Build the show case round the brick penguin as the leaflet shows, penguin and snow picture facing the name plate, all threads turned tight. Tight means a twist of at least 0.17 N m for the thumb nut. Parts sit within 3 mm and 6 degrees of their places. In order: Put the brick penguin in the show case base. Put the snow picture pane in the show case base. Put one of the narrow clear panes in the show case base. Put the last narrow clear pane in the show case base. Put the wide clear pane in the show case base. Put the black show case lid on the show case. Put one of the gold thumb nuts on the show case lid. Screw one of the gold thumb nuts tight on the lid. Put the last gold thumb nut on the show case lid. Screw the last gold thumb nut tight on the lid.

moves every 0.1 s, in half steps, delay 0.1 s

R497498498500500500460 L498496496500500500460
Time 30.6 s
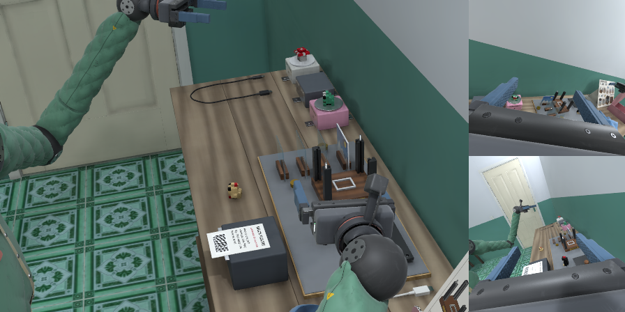C533 R528661475489507599599510510110e460708332 L481651645595507469470488405110e346741660

R498502503499504502460 L506502494502504501460
R497508512496510502460 L516508489505508503460
R498516524494518506460 L533518480510514506460
R496524535489526510460 L545528471516522509464
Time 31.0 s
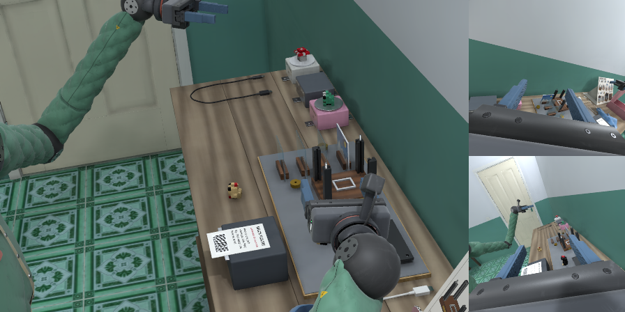C533 R528662477494509599599511505074e460707332 L483653644593510465466489407065e346740661

R497530537487532511471 L554534467519526511500
R496532539487534511500 L558536464519528511500
R495530536488532512500 L554536467519526511500
R494526534488532512500 L552534470519526511500
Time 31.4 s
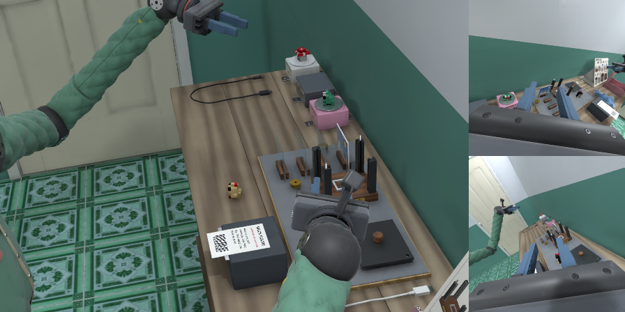C533 R528669486516518597596519481037e459696328 L496661637583522450449498414040e352730666

R494524529489530510500 L547530472517524510500
R494522526488528509500 L544528472516524509500
R495522525488528509500 L541528473516522509500e545444517
R495522525489528510500 L543528474517522510500e552446514
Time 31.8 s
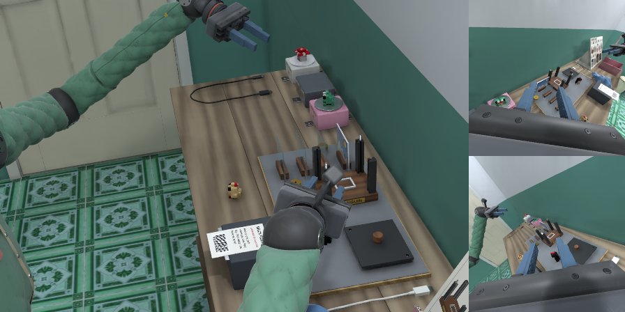C533 R527675493534528590588524459037e462680327 L507669631571535439434504425040e361719670

R494524526488528512500 L542528476517522510500
R497526526488530512500 L546532473517524510500
R496526530488534512500 L551534472520526509500
R496526530487536511500e551514567 L553536469520528509500
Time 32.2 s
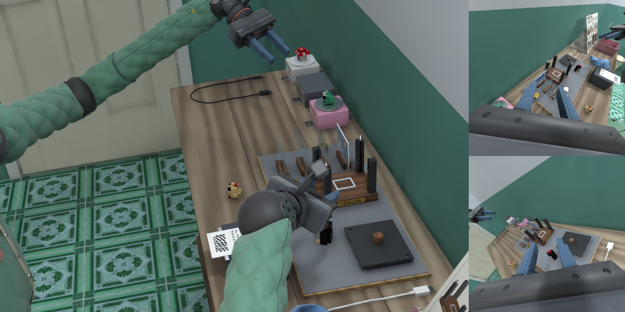C533 R527681499550538578575527439037e468681335 L517676626556549433421508439040e375712671

R493526528487534511500e550506569 L553534469521528512500
R491526527488534512500e550504573 L552534470521528512500
R490528529487536514500 L555534470521528512500
R492526530486534513500 L554534471519526511500
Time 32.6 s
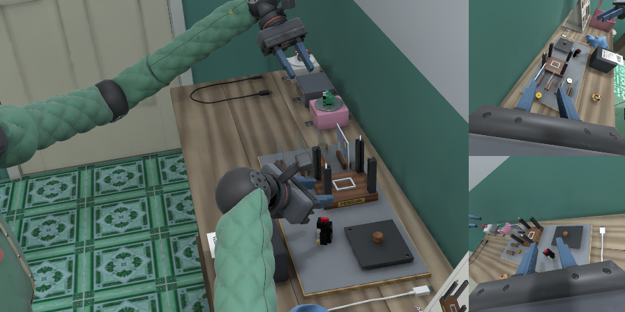C533 R526688506564550559553526420037e479683349 L529685619536563431409508460040e397713664

R490526529486534513500 L553534473519526511500
R490528529486534513500 L546532476517524510500
R487528530486534513500e543492597 L538524478517518507500
R486526531486534513500 L531518483513514505500
